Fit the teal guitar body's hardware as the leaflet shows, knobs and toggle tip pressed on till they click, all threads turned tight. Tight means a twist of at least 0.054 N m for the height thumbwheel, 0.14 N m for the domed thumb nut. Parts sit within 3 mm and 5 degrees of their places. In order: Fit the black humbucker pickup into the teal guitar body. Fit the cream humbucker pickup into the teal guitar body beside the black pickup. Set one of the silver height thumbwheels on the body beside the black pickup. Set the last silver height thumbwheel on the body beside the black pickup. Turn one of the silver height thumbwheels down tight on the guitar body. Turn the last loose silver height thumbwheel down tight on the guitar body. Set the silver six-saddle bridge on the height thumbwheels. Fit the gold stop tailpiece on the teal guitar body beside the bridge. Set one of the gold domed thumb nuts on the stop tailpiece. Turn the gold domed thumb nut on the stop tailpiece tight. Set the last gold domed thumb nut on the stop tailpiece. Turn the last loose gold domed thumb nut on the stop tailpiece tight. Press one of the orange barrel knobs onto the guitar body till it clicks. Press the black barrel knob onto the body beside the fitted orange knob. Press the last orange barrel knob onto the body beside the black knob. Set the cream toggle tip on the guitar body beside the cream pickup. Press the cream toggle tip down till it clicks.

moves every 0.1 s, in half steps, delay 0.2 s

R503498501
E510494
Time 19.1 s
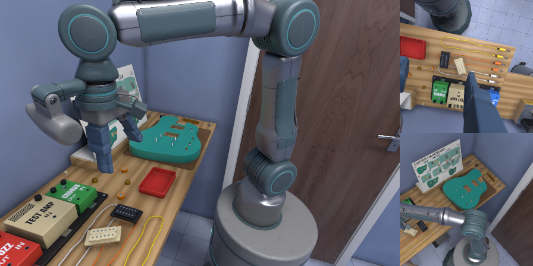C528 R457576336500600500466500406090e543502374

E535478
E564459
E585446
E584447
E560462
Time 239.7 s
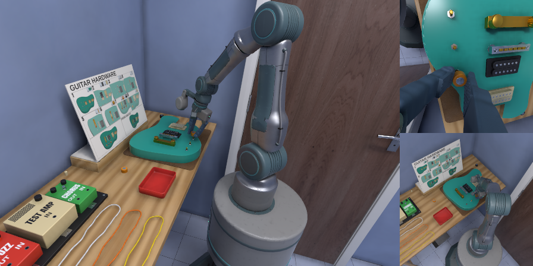C528 R499628478481597513420477555023e551501411

R504502495
R505506497
R503508498
R502510499
R501510497
R501510497
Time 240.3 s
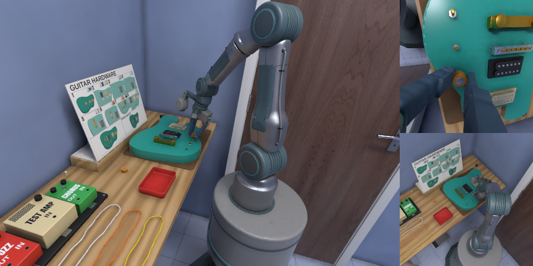C528 R499629478481597513420477555023e551501411

R502510496
R503510498
R503508498
hold
R501500497
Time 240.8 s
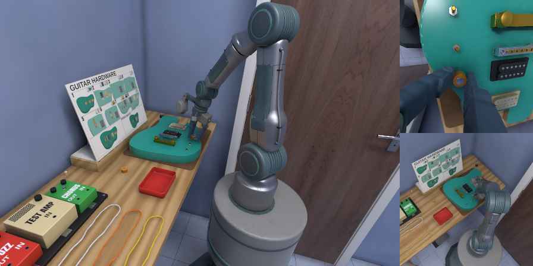C528 R499632478481597513420477555023e550501413

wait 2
R501504497
R501510497
R501514497
R501518497
R499522498
R501526497
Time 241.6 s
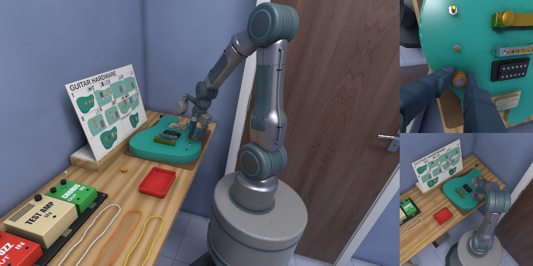C528 R499633478481597514420477555023e549502414

hold
hold
R501518497
R502510496
R502502496
R502496496
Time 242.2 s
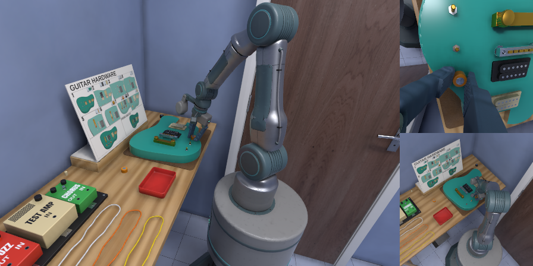C528 R499633478481597514420477555023e549502414

hold
R502494496
hold
hold
R501498497
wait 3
R501498497500500500510
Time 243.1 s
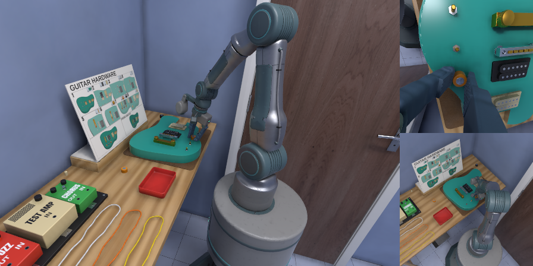C528 R499633478481597513420477555023e549502414

hold
hold
hold
hold
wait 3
R504476495
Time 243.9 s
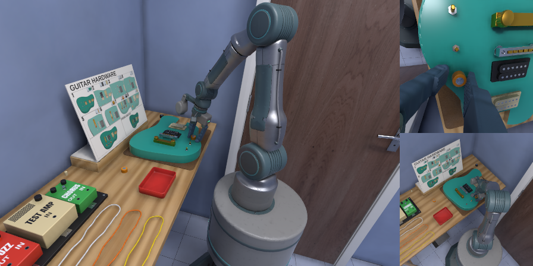C528 R499633478481597513420477555033e549502414

R503456498501500502500
R494446513504500502500
R480454532504498499500
R461466561506496498500
R449476586509494499500
R439486605510494501500
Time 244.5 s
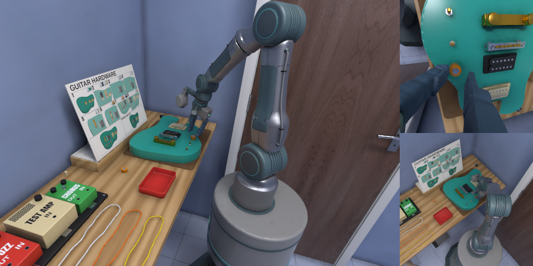C528 R498624481481597515420476554033e552501410

R434488614510494501500
R432490616510492501500
R432490617509492499500
R433490617509492500500
R431492616506492499500
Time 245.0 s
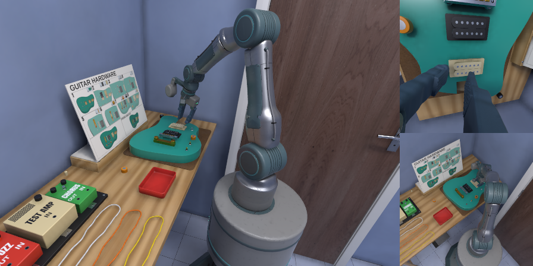C528 R481621509480596521416473547033e537508431

R432498614502492499500
R430506613499494498500
R429522609496494500500
R429536601492494502500
R435546588490496502500
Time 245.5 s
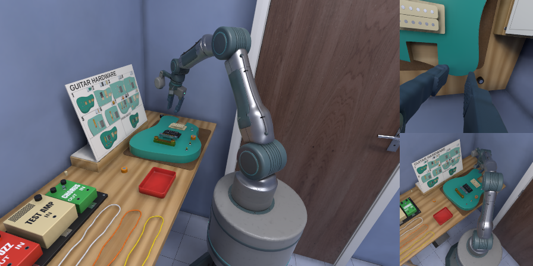C528 R465621536481596521413474542033e526521449

R445546572491496504500
R459538549491498504500
R472528535495498504500
R486520517497498503500
R495514504
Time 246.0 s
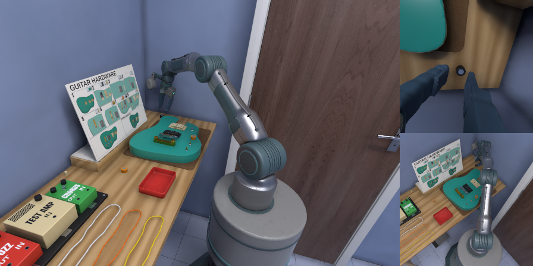C528 R450632557480597511412478541033e513548471

R501508497
hold
hold
R501496497
hold
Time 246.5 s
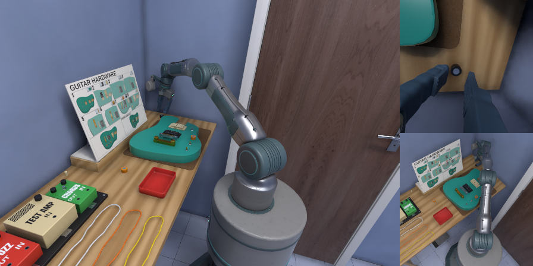C528 R447636559479597509411477540033e512554474

R501504497
R501518497
R500532500501502497500
R500540500
R499536498
R503528497
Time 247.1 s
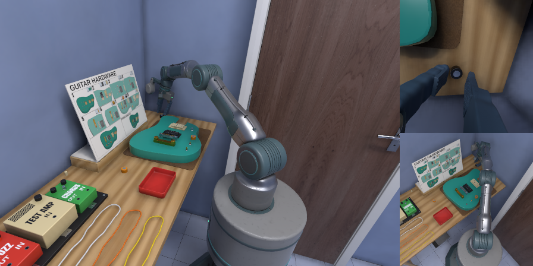C528 R447641559480597510412478541033e511556474

R503514497
hold
R501502497
hold
hold
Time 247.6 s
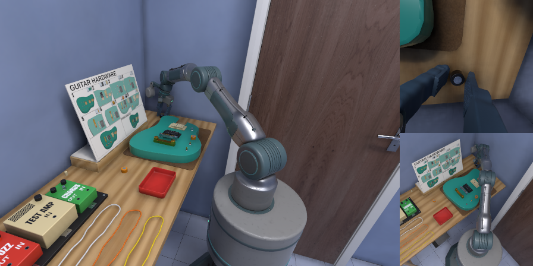C528 R447646559480597510412478541033e511558475

R501504497501500502467
hold
hold
hold
R501502497
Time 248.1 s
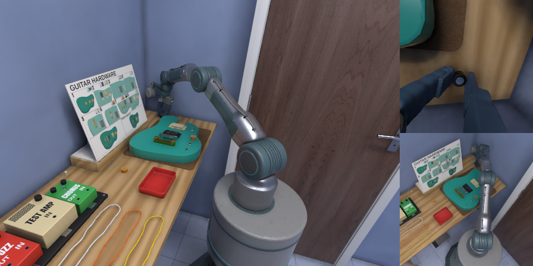C528 R447646559480597510412478541023e511558475

hold
hold
R503480497
R505456491
R516426471504500498500
R531412447508500499500
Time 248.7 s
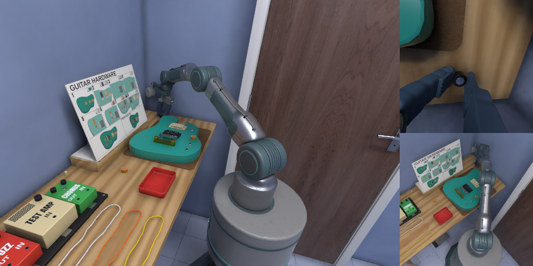C528 R447644559480597510412477541023e511558475

R545406423513500499500
R554412404513502499500
R558430389510502498500
R560446379508502499500
R561468374
